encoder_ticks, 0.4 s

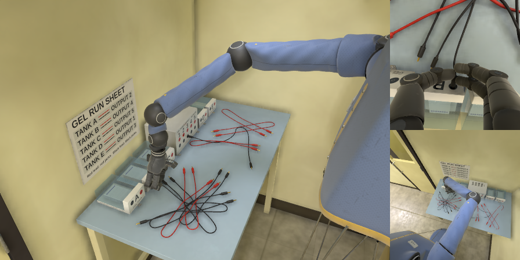R joints 79 13 -105 79 -68 -13 56, 820 43 42, 11 1 -99, -15 99 0, 0, tips 0 -11 159, 15 7 159, -15 12 161. Torso joints 904. Base. Camera 136 843 1016, 43 -71 -55, -86 -51 -2
2945,2198,857,2945,1277,1898,2690,0,0,-11,159,15,7,159,-15,12,161,904,0,0,2048

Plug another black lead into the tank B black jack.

2944,2193,859,2929,1278,1904,2679,0,0,-6,156,15,5,157,-15,6,158,904,0,0,2048
